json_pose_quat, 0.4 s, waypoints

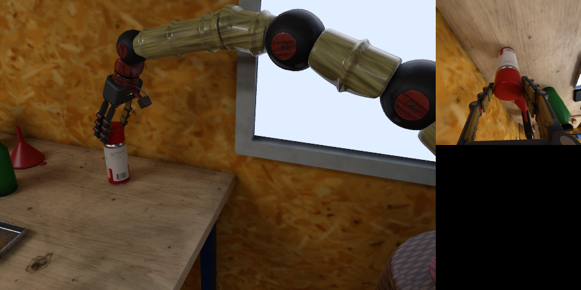R 838 477 1071, 37 22 -90, -50 87 1, 63. Camera -200 661 1559, 79 -40 -47, -45 -89 0
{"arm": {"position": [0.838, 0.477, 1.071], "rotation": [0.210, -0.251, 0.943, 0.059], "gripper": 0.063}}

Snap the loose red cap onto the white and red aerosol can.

{"arm": {"position": [0.837, 0.477, 1.058], "gripper": 0.053}}
